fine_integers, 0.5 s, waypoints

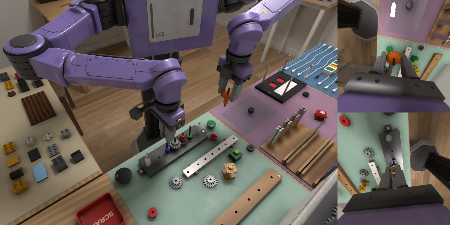R 452 -135 914, 0 0 -100, -94 -33 0, 15. L 387 97 965, 0 0 -100, 95 33 0, 42. Base. Camera 829 -254 1404, -67 22 -71, 31 95 0
45239,-13527,91376,25634,-18130,36,1474,38655,9732,96481,-18231,-25566,68,4237,0,0,0

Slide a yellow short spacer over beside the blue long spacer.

45220,-13614,88685,25627,-18287,0,13,38669,9749,96457,-18230,-25567,70,3238,-6,0,1
